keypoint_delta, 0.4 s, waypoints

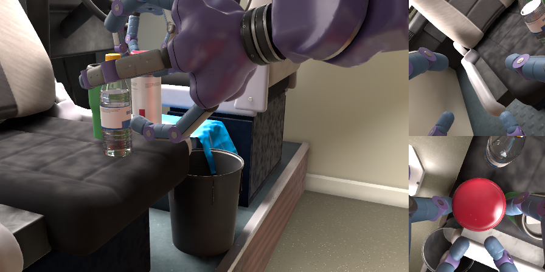R -123 110 937, -1 97 -24, -70 17 70, 62, tips 0 -53 179, 54 5 178, 0 29 174, -29 0 174. L -96 83 535, -82 29 49, 52 2 86, 109, tips 0 65 179, 65 0 179, 0 -64 179, -65 0 179. Camera 713, 0 30 95, 100 -1 0

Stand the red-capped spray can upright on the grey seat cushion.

R497505495490502510510497490t500512497i486487496m500500500r500500499 L500500500502500504498500496t500501500i500500500m500500500r500499500
